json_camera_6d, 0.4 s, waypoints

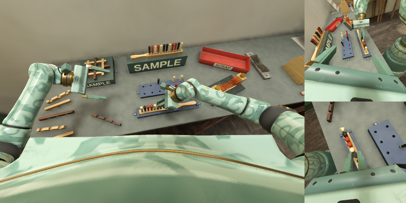R 38 13 648, -58 31 76, 6 -91 42, 14. L -212 -76 527, 89 12 43, -10 99 -7, 110. Camera 678, 0 -45 -90
{"right": {"position": [0.038, 0.013, 0.648], "rotation": [-0.814, -0.285, -0.505, 0.060, -0.908, 0.415], "gripper": 0.014}, "left": {"position": [-0.212, -0.076, 0.527], "rotation": [0.439, -0.016, -0.898, -0.102, 0.993, -0.067], "gripper": 0.110}}

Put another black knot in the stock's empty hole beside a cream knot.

{"right": {"position": [0.038, 0.022, 0.662], "rotation": [-0.815, -0.285, -0.505, 0.061, -0.908, 0.415], "gripper": 0.012}, "left": {"position": [-0.212, -0.076, 0.527], "rotation": [0.439, -0.015, -0.898, -0.102, 0.993, -0.066], "gripper": 0.110}}
